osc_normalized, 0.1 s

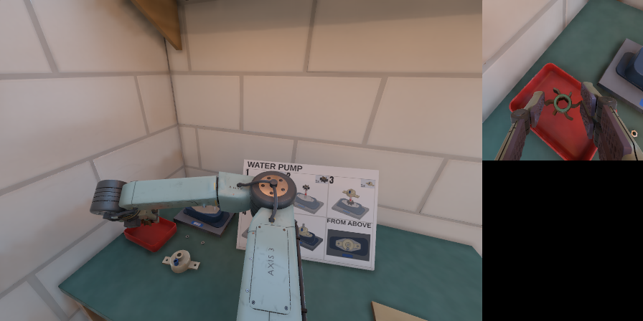R 746 303 86, 60 10 -79, 17 -99 0, 47. Base. Camera 248 -4 544, 90 -3 -44, -4 -100 0

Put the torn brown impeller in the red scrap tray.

[-0.008, 0.003, -0.038, 0.000, 0.000, 0.000, 0.41, 0.000, 0.000, 0.000]
